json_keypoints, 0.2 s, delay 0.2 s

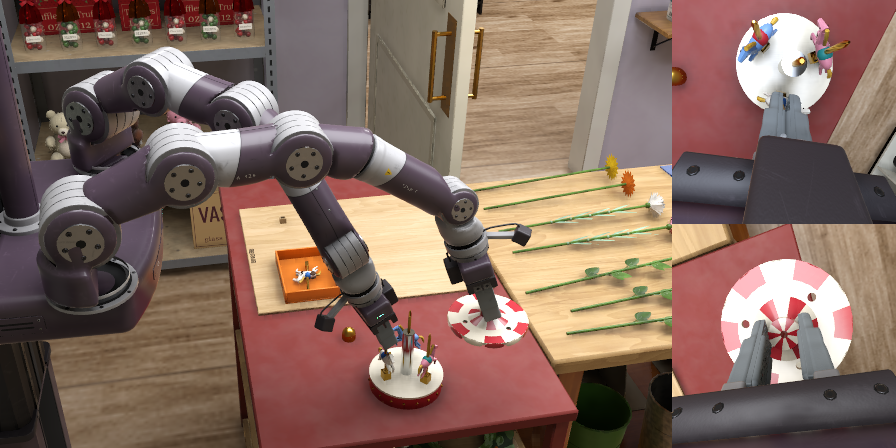R 689 -141 223, 35 -4 -93, -10 -100 1, 28. L 529 -84 125, 37 9 -93, 27 -96 1, 4. Base. Camera 253 -1186 1093, 14 83 -54, 99 -16 1
{"right": {"points": [646.6, -136.6, 335.5, 691.3, -117.2, 223.2, 686.6, -165.3, 223.4]}, "left": {"points": [485.0, -95.1, 235.7, 532.2, -95.9, 124.7, 525.8, -72.5, 124.4]}, "base": [0.0, 0.0, 0.000]}

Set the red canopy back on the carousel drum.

{"right": {"points": [646.3, -136.3, 336.0, 690.5, -121.9, 223.7, 686.8, -160.2, 223.9]}, "left": {"points": [484.8, -94.9, 235.8, 535.0, -107.2, 124.9, 522.2, -60.6, 124.4]}}
